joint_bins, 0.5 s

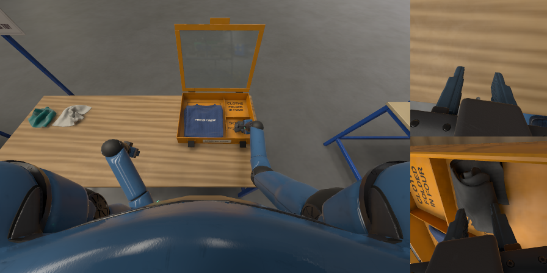R joints 10 19 63 13 -50 67, 663 -278 60, 56 7 -82, -82 -11 -57, 36. L joints 32 -7 124 2 -96 -42, 400 403 192, 32 15 -93, -15 -97 -21, 42. Torso joints 789. Base. Head 0 60. Camera 97 0 898, 50 0 -87, 0 -100 0

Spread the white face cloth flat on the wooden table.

124 128 154 113 86 146 110 128 128 128 128 128 128 114 128 128 128 128 128 128
